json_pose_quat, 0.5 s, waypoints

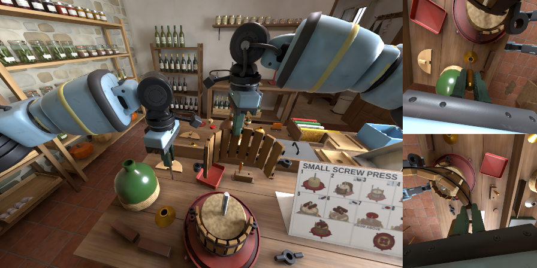R 502 -102 423, 1 -1 -100, 100 1 1, 9. L 459 99 341, 0 0 -100, -98 19 0, 15. Base. Camera 169 1 635, 82 0 -57, 0 -100 0
{"right": {"position": [0.502, -0.102, 0.423], "rotation": [0.006, 0.704, 0.710, -0.001], "gripper": 0.009}, "left": {"position": [0.459, 0.099, 0.341], "rotation": [0.000, -0.637, 0.771, -0.002], "gripper": 0.015}, "base": [0.000, 0.000, 0.000]}

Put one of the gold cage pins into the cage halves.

{"right": {"position": [0.501, -0.103, 0.424], "rotation": [0.005, 0.704, 0.710, -0.002], "gripper": 0.000}, "left": {"position": [0.459, 0.098, 0.342], "rotation": [0.001, -0.637, 0.771, -0.002], "gripper": 0.000}, "base": [0.000, 0.017, 0.006]}
